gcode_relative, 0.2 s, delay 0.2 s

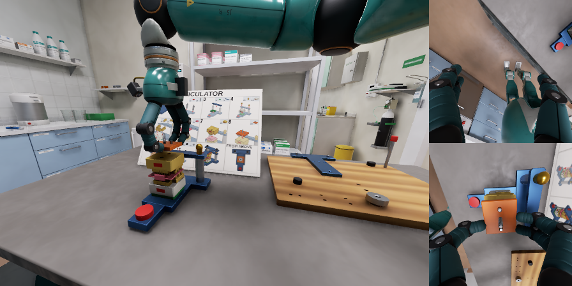R 494 -68 123, 0 0 -100, 77 -64 0, 45, tips 0 -31 131, 12 31 132, -12 31 132. L 398 227 232, 0 0 -100, 0 -100 0, 126, tips 0 75 145, 12 -74 147, -12 -74 147. Base. Head -24 14. Camera 193 -38 206, 88 -39 -25, -41 -91 0

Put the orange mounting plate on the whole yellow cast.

T1 G91 G1 X0.2 Y0.6 Z-0.7 A0.0 B0.0 C0.0 S30.6
